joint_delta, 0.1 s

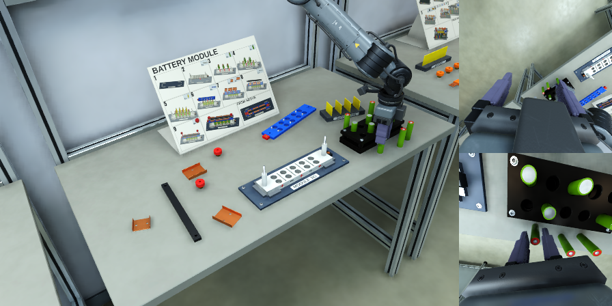R joints 10 52 -76 109 -36 -53 39, 161 -222 58, 0 0 -100, -95 32 0, 28. L joints 115 -8 -125 114 -46 9 -152, 318 -39 348, 0 0 -100, 0 -100 0, 94. Torso joints 710. Base. Camera 1215 -317 747, -75 -30 -59, -31 95 -8

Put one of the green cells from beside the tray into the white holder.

R500500499499503500498472 B500500500
